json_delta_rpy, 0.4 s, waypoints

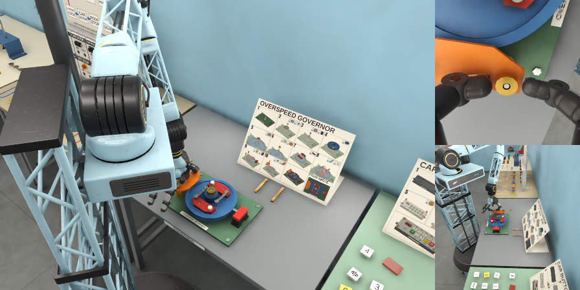R 204 261 67, 0 0 -100, -71 -70 0, 32, tips 0 -29 158, 30 124 158, 0 26 160, -30 125 157. Base. Camera 132 -741 1151, 17 73 -66, 97 -22 0

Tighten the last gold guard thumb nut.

{"arm": {"position": {"x": -0.2, "y": -0.1, "z": 0.0}, "grip": 0.14, "thumb": {"thumb_x": 0.0, "thumb_y": 5.0, "thumb_z": 0.0}, "index": {"index_x": 0.0, "index_y": 1.0, "index_z": -0.6}, "middle": {"middle_x": 0.0, "middle_y": -5.0, "middle_z": 0.0}, "ring": {"ring_x": 0.0, "ring_y": 0.1, "ring_z": -0.1}}}
